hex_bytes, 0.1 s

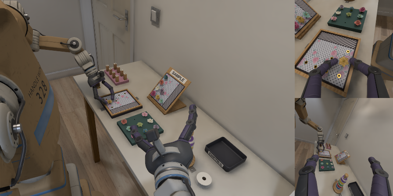R 53 345 377, -3 7 100, 90 -43 6, 126, tips 0 -74 146, 0 74 147. L -163 680 882, 54 74 -39, -60 1 -80, 29, tips 0 23 146, 0 -23 147. Base. Camera 718, 3 60 80, 100 -5 0

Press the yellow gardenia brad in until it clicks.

8008008008008008000008008008008008008008168077EE800800800C33800800800800800800800800800
